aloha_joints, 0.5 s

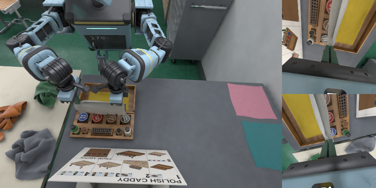R joints 125 16 -80 70 90 -103 -30, 600 -92 184, 1 -1 -100, 100 -10 1, 2. L joints 123 15 -75 65 85 -105 -45, 615 105 184, 0 0 -100, -100 9 0, 2. Torso joints 363. Base. Camera 948 161 770, -54 7 -84, 6 100 4
[2.138, 0.267, -1.310, 1.141, 1.488, -1.836, -0.793, 0.02, 2.182, 0.281, -1.392, 1.217, 1.567, -1.792, -0.531, 0.02, 0.363, 0.000, 0.000, 0.000]

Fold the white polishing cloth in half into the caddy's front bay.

[2.073, 0.341, -1.315, 1.288, 1.439, -1.770, -0.725, 0.00, 2.127, 0.317, -1.407, 1.328, 1.507, -1.724, -0.477, 0.00, 0.363, 0.000, 0.000, 0.000]
